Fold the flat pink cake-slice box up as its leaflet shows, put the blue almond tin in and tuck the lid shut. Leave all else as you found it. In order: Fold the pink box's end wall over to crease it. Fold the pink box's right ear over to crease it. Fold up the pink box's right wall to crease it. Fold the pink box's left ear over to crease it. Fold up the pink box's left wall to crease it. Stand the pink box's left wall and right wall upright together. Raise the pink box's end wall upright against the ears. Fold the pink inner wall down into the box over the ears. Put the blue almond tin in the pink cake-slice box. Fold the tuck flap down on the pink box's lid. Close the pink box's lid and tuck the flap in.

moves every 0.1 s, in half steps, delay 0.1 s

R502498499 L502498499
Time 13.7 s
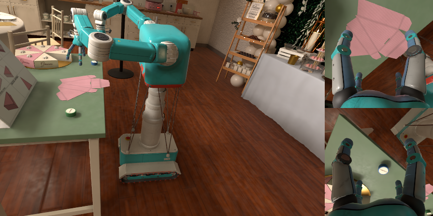C531 R402608610500600500521500402126t500427623i572500623m500572623r428500623e433542674 L405596507500600499479501598126t500573623i573500623m500427623r427500623e445559450

R502492499 L502492499
R503480501e500502504 L503480501e503482501
R503466501e498496507 L503464501e504464500
R503456501e498484505 L503454501e505454502
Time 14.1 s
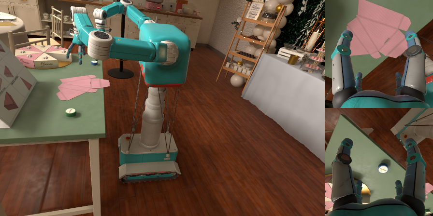C531 R402605610500600500521500402126t500427623i572500623m500572623r428500623e433542674 L405593507500600499479501598126t500573623i573500623m500427623r427500623e445558451

R502446499e500476504 L502446499e505448502
R500446500e501474504 L502448499e505450502
R501456502e501476502 L503456501e503458503
R503462501e501478502 L503460501e503464501
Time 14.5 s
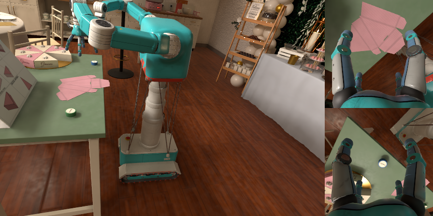C531 R402595610500600499521499402126t500427623i572500623m500572623r428500623e433537675 L405583507500600499479501598126t500573623i573500623m500427623r427500623e446547451

R502466499e501478502 L500466500e503466501
R502468499e498480501 L500470500e503470501
R502462499e498476501 L503462501e503464501
R503460501e501472502 L503458501e503460501
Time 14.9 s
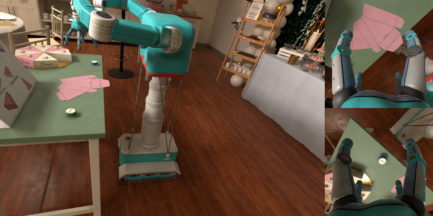C531 R402588610500600500521500402126t500427623i572500623m500572623r428500623e433532675 L405576507500600499479501598126t500573623i573500623m500427623r427500623e447539452

R503462501e501474502 L503460501e503460501
R500460500e498478501 L502462499e503462501
R500460500e498478501 L500462500e503462501
R502466499e498480501 L500464500e503464501
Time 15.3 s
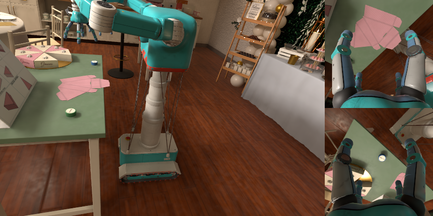C531 R402580610500600500521500402126t500427623i572500623m500572623r428500623e433527676 L405568507500600499479501598126t500573623i573500623m500427623r427500623e448531452

R503476501e498488501 L503474501e502470499
R503488501e498500501 Le499484498
hold
hold
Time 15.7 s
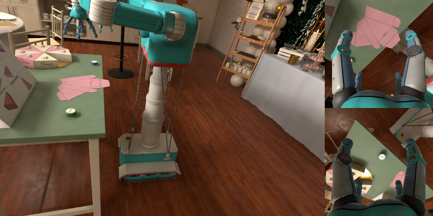C531 R402576610500600500521500402126t500427623i572500623m500572623r428500623e432524676 L405564507500600499479501598126t500573623i573500623m500427623r427500623e448524452

hold
hold
B499500498
B495500488
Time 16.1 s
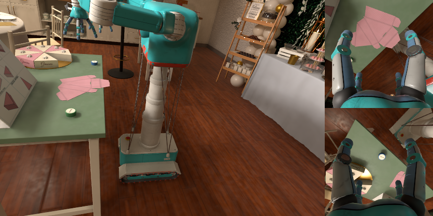C531 R402576610500600500521500402126t500427623i572500623m500572623r428500623e432524676 L405564507500600499479501598126t500573623i573500623m500427623r427500623e448525452

B488500470
L506494504 B483500457
R508494505 B482499455
B485497462
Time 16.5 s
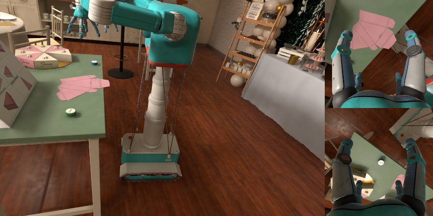C531 R412576619500600500513500401126t500427623i572500623m500572623r428500623e445524681 L407563516500600499487501599126t500573623i573500623m500427623r427500623e446525456

B493496475
R497500497
L499500498
hold
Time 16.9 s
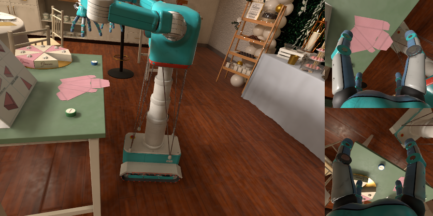C531 R418576624500600499508499400126t500427623i572500623m500572623r428500623e457524686 L407564522500600499492501600126t500573623i573500623m500427623r427500623e443525462

R506494500
hold
hold
hold
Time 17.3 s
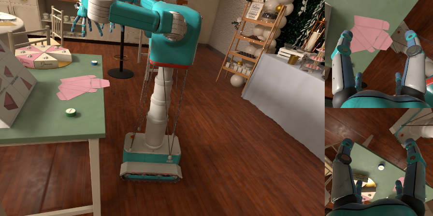C531 R418576624500600500508500400126t500427623i572500623m500572623r428500623e458524686 L407564522500600499492501600126t500573623i573500623m500427623r427500623e443525462

hold
B500500500
Li504500498r496500498
Li511500494r489500494
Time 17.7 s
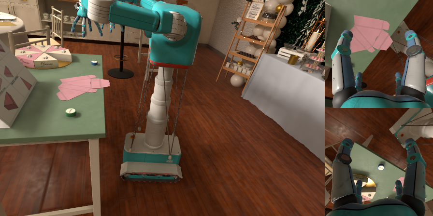C531 R419576624500600500508500400126t500427623i572500623m500572623r428500623e458524686 L408564522500600499492501600126t500573623i573500623m500427623r427500623e443525462

Li515500491r485500491
Li518500488r482500488
Li514500491r486500491
hold
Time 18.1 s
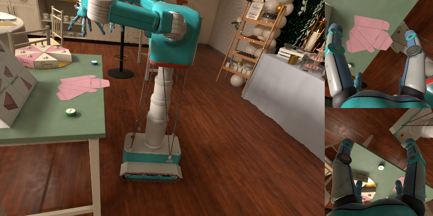C531 R419576624500600500508500400126t500427623i572500623m500572623r428500623e458524686 L408564522500600499492501600126t500573623i590500613m500427623r410500613e443525462

Li504500497r496500497
hold
hold
Ri504500498r496500498
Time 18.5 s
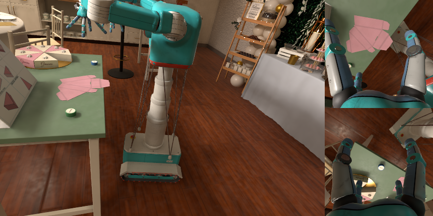C531 R418576624500600500508500400126t500427623i572500623m500572623r428500623e458524686 L407564522500600499492501600126t500573623i596500609m500427623r404500609e443525462

Ri512500494r488500494
Ri512500494r488500494
Ri515500491r485500491
Ri513500491r487500491
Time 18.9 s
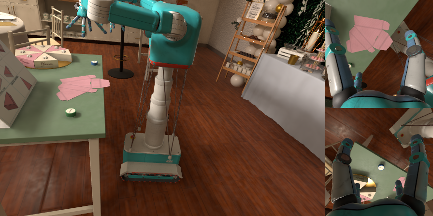C531 R418576624500600500508500400126t500427623i583500618m500572623r417500618e458524686 L407564522500600499492501600126t500573623i596500609m500427623r404500609e443525462

Ri511500492r489500492
hold
hold
R516518485498480501500t500504500i501500499m500496500r499500499 L489524478
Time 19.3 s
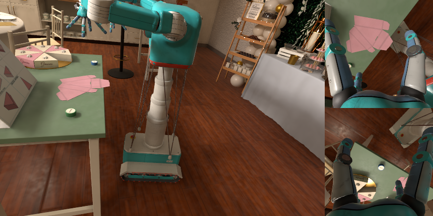C531 R418576624500600500508500400126t500427623i596500609m500572623r404500609e458524686 L407564522500600499492501600126t500573623i596500609m500427623r404500609e443525462

R531538469499460503500t500512500m500488500 L479550457501500502500
R539550457497450503500t500512500 L471566442
R540552454497448503500t500510499m500490499 L470568439500500504500
R544554457497446503500t500507500m500490500 L470572439
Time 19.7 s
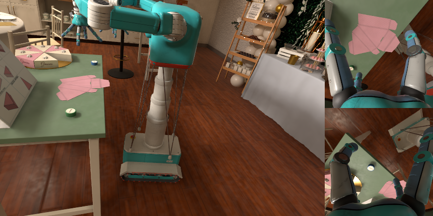C531 R425585617499600498536498407108t500439623i596500609m500561624r404500609e456528685 L402575513499600499492500600126t500573623i596500609m500427623r404500609e444530456

R544552457497446503500t500505500m500489500 L471572441500500504500
R543552456497446503500t500505500m500488500 L470572439
R541554456497446503500t500506500m500489500 L470570439501498504500
R541554456495446504500t500507500m500488500 L470570439
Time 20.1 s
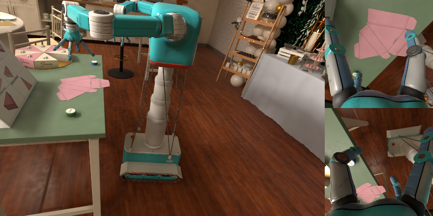C531 R434597608498600495570498429088t500447623i596500609m500548623r404500609e452536682 L396591500497600499492500600126t500573623i596500609m500427623r404500609e448538450

R543554456497446503500t500508500m500488500 L471572442500500504500
R543554456498446505500t500508500m500488500e477542468 L480572459
R541554456497448503500t500508500m500488500e479542467 L489570476
R535556463497454503500t500511500m500487500e484544470 L496564491
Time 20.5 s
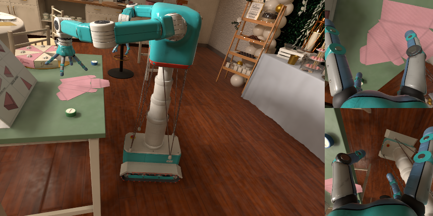C531 R442609598497600492593499463064t500456623i596500609m500534623r404500609e447546676 L390607489495600500492500600126t500573623i596500609m500427623r404500609e450545446

R530560471497462503500t500512500m500487500 L501556497
R518562485499478503500t500512500m500489500 L502532499
R509558495t500513500m500494500 L503508501
R504536499t500513500m500496500
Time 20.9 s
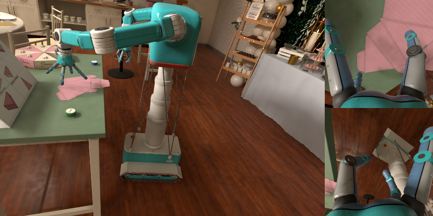C531 R447623593498599490599500485036t500471623i596500609m500521624r404500609e446555670 L390617488495600500492500600126t500573623i596500609m500427623r404500609e451551448

R502510499500500500500t500504498m500492497
Rt500511494i497500503m500480490r503500503
R501496502t500504499i499500500m500496498r501500500
Rt500509498i498500502m500492496r502500502
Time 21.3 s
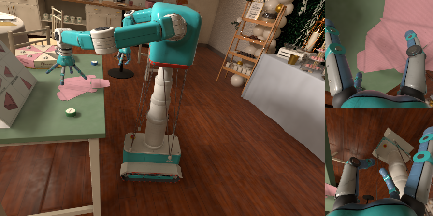C531 R447626593498599490599500485011t500483620i595500609m500508619r405500609e446559669 L390617488495600500492500600126t500573623i596500609m500427623r404500609e451551448

Rt500512495i496500503m500488492r504500503
Rt500497502i503500497m500510504r497500497 L502496499
R503496501i504500497r496500497 L502494499
hold
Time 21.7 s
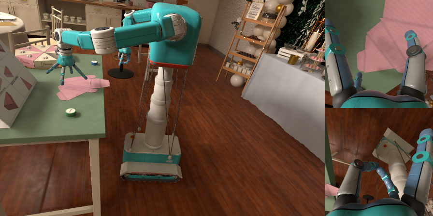C531 R447626593498599490599500485006t500488620i594500611m500507619r406500611e446559670 L390617488495600499492500600126t500573623i596500609m500427623r404500609e451551448

R502496499t500497502
hold
hold
L503516501
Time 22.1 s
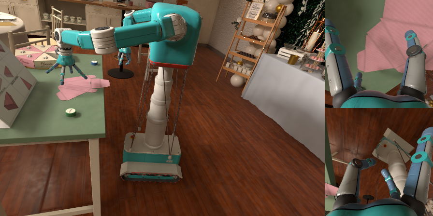C531 R448626593498599490599500485022t500482623i595500610m500517623r405500610e446559670 L390617488495600500492500600126t500573623i596500609m500427623r404500609e451551448

Rr498500498 L501534502
Ri502500498 L500546500
L500544500
L503538501
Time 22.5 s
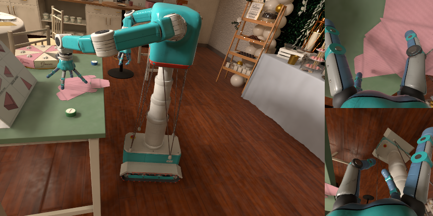C531 R448626593498599490599500485022t500482623i595500610m500518623r405500610e446559670 L389625489495600500492500600126t500573623i596500609m500427623r404500609e451555449

L503528501498500501500
L501520502
L503514501498500501500
L502512499
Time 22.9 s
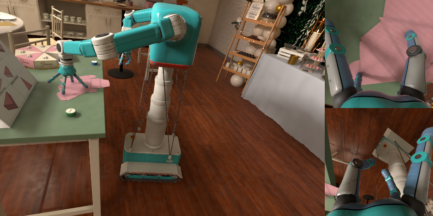C531 R448626593498599490599500485022t500482623i595500610m500518623r405500610e446559670 L389631489495600499492501600126t500573623i596500609m500427623r404500609e451558451

L503510503
L514508514499500498500
L526508529
L537508539
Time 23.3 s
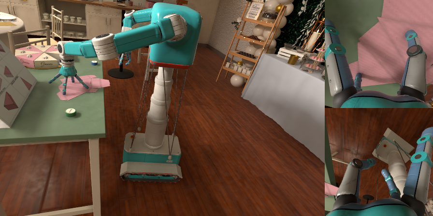C531 R448626593498599490599500485022t500482623i595500610m500518623r405500610e446558670 L391632491495600499492501600126t500574623i596500609m500426622r404500609e451559452

L542506542499502496500m500502501
L542506542498502494500t500498501m500503501
L540506542
L538506543499500496500t500497501m500504501
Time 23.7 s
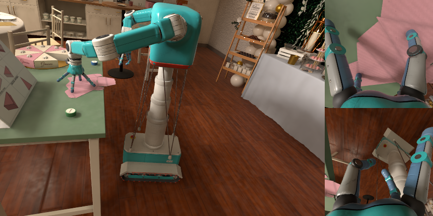C531 R448626593498599490599500485022t500482623i595500610m500518623r405500610e446559670 L398632499496600499492501600126t500574622i596500609m500425622r404500609e451560452

L540506542499500496500m500504502
L540506542498500494500
L540506542t500496502m500505503
L539506541499502496500
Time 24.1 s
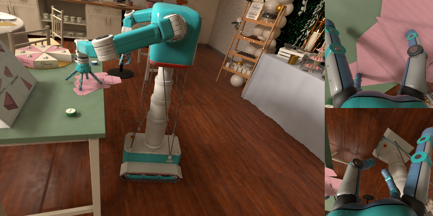C531 R448626593498599490599500485022t500482623i595500610m500518623r405500610e446559670 L405632508498600499491501600126t500574622i596500609m500425622r404500609e450561454

L535506536
L525506520m500507502
Lt500497501
Lm500507502
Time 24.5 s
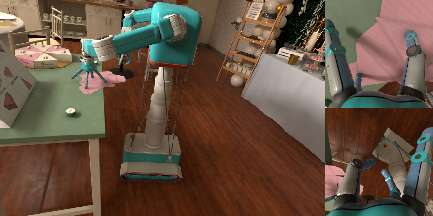C531 R448626593498599490599500485022t500482623i595500610m500518623r405500610e446559670 L410632514499600499492501600126t500573623i596500609m500426623r404500609e450562456

Lm500507502
R500500500 L505506502
R497518493 Lm500507503
R494538483500498500500
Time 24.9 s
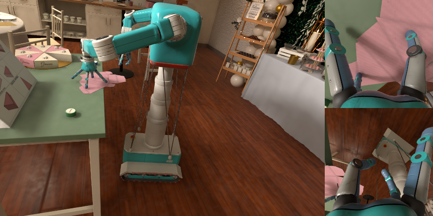C531 R447626593498599490599500485022t500482623i595500610m500518623r405500610e446559670 L410632514499600499492501600126t500573623i596500609m500427623r404500609e450562456

R489550478
R489554478500498500500e496532474
R491554478e497532471
R492546473498498501500e497530471
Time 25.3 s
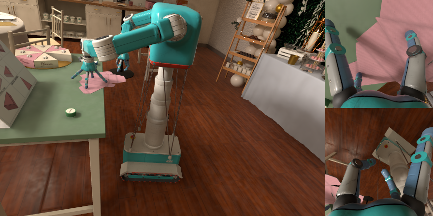C531 R445638588499600490599500486022t500482623i595500610m500518623r405500610e446565665 L410632514499600499492501600126t500573623i596500609m500427623r404500609e450562456

R497528469
R503508464
R502490467
R497476471
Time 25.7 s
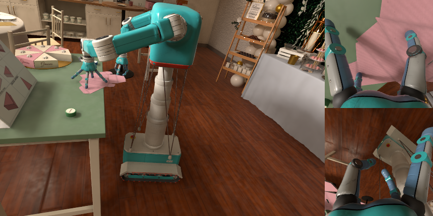C531 R445643581499599490599500487022t500482623i595500610m500518623r405500610e445571658 L410632514499600499492501600126t500573623i596500609m500427623r404500609e450562456

R491464478
R486458480r498500498
R478456481
R472456483r495500495
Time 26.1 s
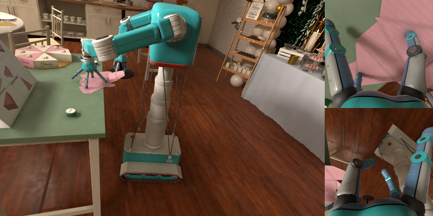C531 R443636577499599490599500487022t500482623i595500610m500518623r409500613e442569654 L410632514499600499492501600126t500572623i596500609m500427623r404500609e450562456

R464464484500500500500r493500494
R457472484502500499500r493500493
R454482486506500500500r493500493
R452488486510500498500r493500493
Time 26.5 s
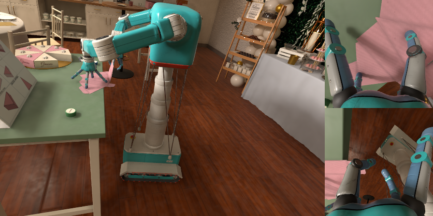C531 R435629574499600491599500487022t500482623i595500610m500518623r407500612e438564651 L410632514499600499492501600126t500573623i596500609m500427623r404500609e450562456

R454496486516502498500
R459502488518502497500r493500493
R476502494513500499500r494500493
R493500498
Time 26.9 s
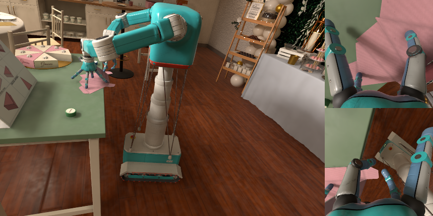C531 R426629571500600502599500487022t500482623i595500610m500518623r404500609e435562642 L410632514499600499492501600126t500573623i596500609m500427623r404500609e450562456

R500500500502502499500r497500496
Rr497500496
Rr497500496
R503498503r497500496
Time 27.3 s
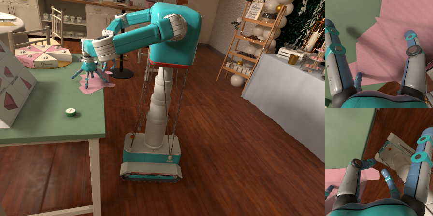C531 R425629571501600503599500487022t500482623i595500610m500518623r404500608e434562640 L410632514499600499492501600126t500573623i596500609m500427623r404500609e450562456

R516494509494500502500r497500495e503496520
R532492516486500503500r497500495e510496541
R541494523485502501500r496500494e515502550
R542498526490502502500r497500495
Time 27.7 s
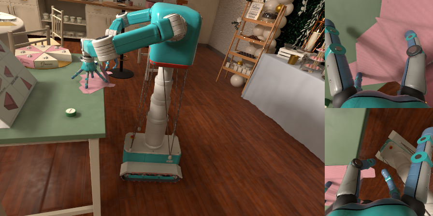C531 R430629573499600497599500487022t500482623i595500610m500518623r403500608e435561645 L410632514499600499492501600126t500572623i596500609m500427623r404500609e450562456

R535502534r497500494
R525506544r499500499
R512510558499498498500r501500500
R499516565r501500501
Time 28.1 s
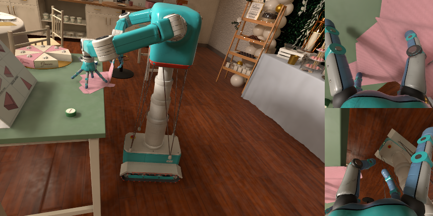C531 R436630582499600493599501487022t500482623i595500610m500518623r403500608e439562655 L410632514499600499492501600126t500573623i596500609m500427623r404500609e450562456

R493530560502498499500
R493540548504500500500 Lt500498501
R497544525503504501500r498500498
R501542504502506499500
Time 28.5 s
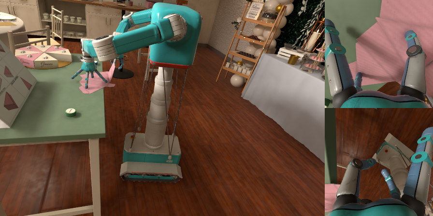C531 R435637593499600495599501487022t500482623i595500609m500518623r405500610e444562665 L410632514499600499492501600126t500573623i596500609m500427623r404500609e450562456

R502526482500510500500
R499508470500514500500
R499488470500516500500
R501474476500516500500
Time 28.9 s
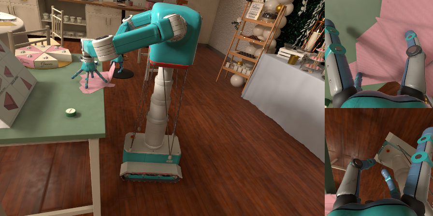C531 R435642589499600495598500479022t500482623i595500609m500518623r406500610e445567662 L410632514499600499492501600126t500573623i596500609m500427623r404500609e450562456

R504466481500516500500r498500498
R502464482500516500500r498500498e488486492
R497468480500516500500
R491474476500516500500
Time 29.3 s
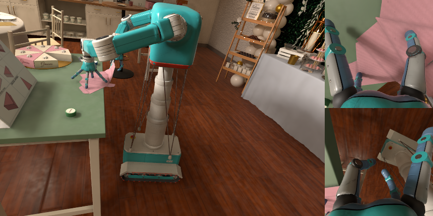C531 R435635585498600495594500467022t500482623i595500609m500518623r408500612e443566659 L410632514499600499492501600126t500573623i596500609m500428623r404500609e450562456

R485484472500516500500r496500496
R482496470500516500500r495500495 Lt500498500m500505502
R485508473500514500500r494500494 Lt500499500
R489514478498512501500r493500493
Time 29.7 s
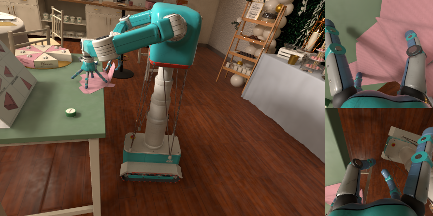C531 R432633579498600496590500456022t500482623i595500609m500518623r409500613e440566653 L410632514499600499492501600126t500573623i596500609m500427623r404500609e450562456

R493510488498508501500r493500493
Rr493500493
R500500500r493500493
Rr494500493 Lt500498501
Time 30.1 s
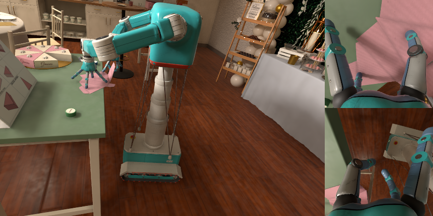C531 R431635577498600495588500452022t500482623i595500609m500518623r405500610e440568651 L410632514499600499492501600126t500573623i596500609m500427623r404500609e450562456

Rr494500493
Rr494500492 Lt500497502
R503492507502502499500r495500494
R509478522503504501500r495500494 Lt500496501
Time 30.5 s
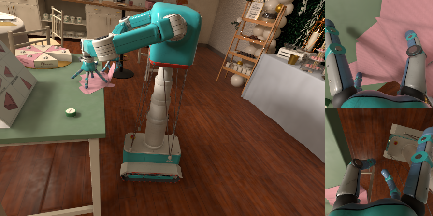C531 R431635577498600495588500452022t500482623i595500609m500518623r402500606e440568651 L410632514499600499492501600126t500573623i596500609m500427623r404500609e450562456

R509476539501508502500r496500494 Lt500497501
R505492547500510500500r499500498
R503514542499508498500r501500501
R504534526500508500500r501500501 Lm500505501
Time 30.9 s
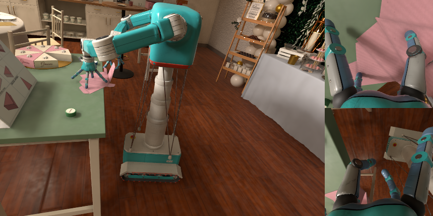C531 R432633585497600496585500447022t500482623i595500609m500518623r402500606e442566657 L410632514499600499492501600126t500572623i596500609m500427623r404500609e450562456

R507542508500506500500
R510538492500504500500r500500499
R511524479500504500500 Lm500505502
R510504470
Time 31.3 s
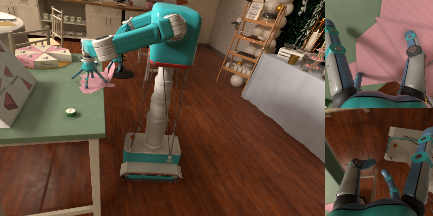C531 R433641586497600496583500444022t500482623i595500609m500518623r405500609e445570659 L410632514499600499492501600126t500573623i596500609m500427623r404500609e450562456

R507486469500498500500r498500499
R500468477500496500500
R494460483500492500500e482476488
R490456485500486500500r498500498e480470488
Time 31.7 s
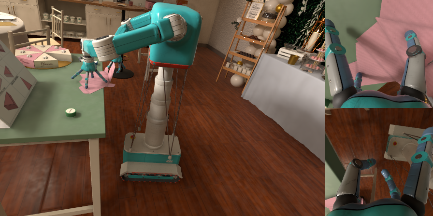C531 R434638581497600496583500445022t500482623i595500609m500518623r408500612e443572654 L410632514499600499492501600126t500573623i596500609m500427623r404500609e450562456

R488458479498482501500
R488462468498480501500r493500494
R487470462498482501500
R490478459498484501500r488500491 Lm500504502
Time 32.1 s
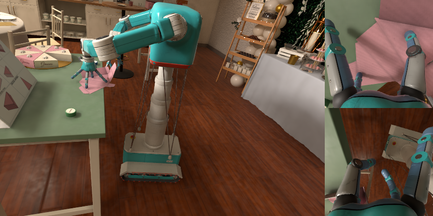C531 R432630577498600496590500456022t500482623i595500609m500518623r413500616e440566651 L410632514499600500492500600126t500572623i596500609m500428623r404500609e450561456

R497486469500490500500r488500490
R500492483500494500500r490500491
hold
Rr493500493
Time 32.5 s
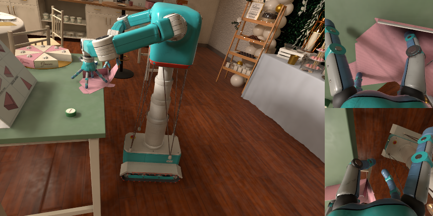C531 R431628572498600496592500461022t500482623i595500609m500518623r405500609e437565646 L410632514499600499493501600126t500571624i596500609m500427623r404500609e450561456

hold
R499492503500494500500r493500493
R488484513500488500500 Lm500504502
R475474518503476501500r494500494 Lt500499500
R465470509506466500500r496500496
